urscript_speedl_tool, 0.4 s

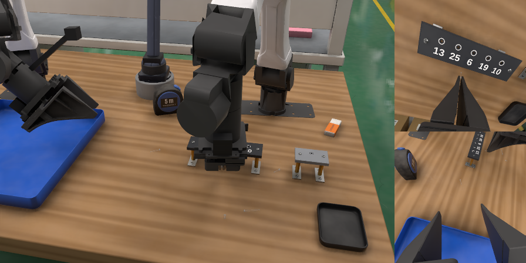R -206 369 650, 69 72 -5, 22 -27 -94, 75. L 43 429 550, 2 100 -1, 100 -3 -5, 3. Camera 469, 0 55 84, 100 0 0

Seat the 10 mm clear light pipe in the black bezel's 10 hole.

speedl(in_tool([0.000, 0.000, 0.000, 0.00, 0.00, 0.00]), a=5) # right
rq_move(0) # right
speedl(in_tool([0.003, 0.077, -0.002, 0.03, -0.01, 0.39]), a=5) # left
rq_move(248) # left
